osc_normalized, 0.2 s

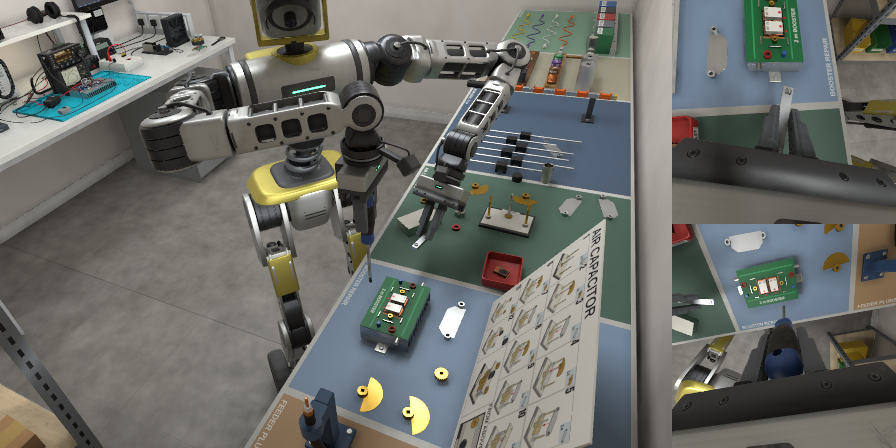R 431 -17 275, 0 0 -100, 71 -71 0, 33. L 320 172 95, 29 -55 -78, -89 -46 0, 13. Base. Camera 1045 -276 772, -76 25 -60, 37 93 -7

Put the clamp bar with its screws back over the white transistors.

[0.000, 0.000, 0.000, 0.000, 0.000, 0.000, 0.58, 0.209, -0.210, 0.015, 0.001, 0.006, 0.128, 1.00, 0.000, 0.000, 0.000]
